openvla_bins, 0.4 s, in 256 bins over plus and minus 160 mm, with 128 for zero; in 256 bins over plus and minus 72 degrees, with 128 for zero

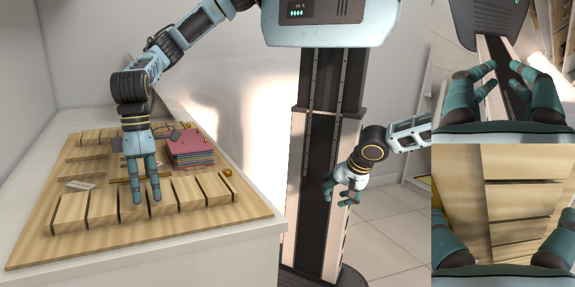R -153 102 648, 8 98 16, 30 13 -94, 112, tips 19 -94 113, 19 92 114, -19 95 113, -19 -96 111. L 345 149 863, -11 68 73, -91 -37 20, 19, tips 19 18 131, 19 -18 131, -19 -18 131, -19 18 131. Base. Camera 1140, -2 -94 -34

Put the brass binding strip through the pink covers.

128 125 127 129 127 128 255 128 127 128 128 128 128 128 128 128 128 129 129 128 128 128 128 128 128 45 128 128 128 128 128 128 128 128 128 128 128 128 128 128 128
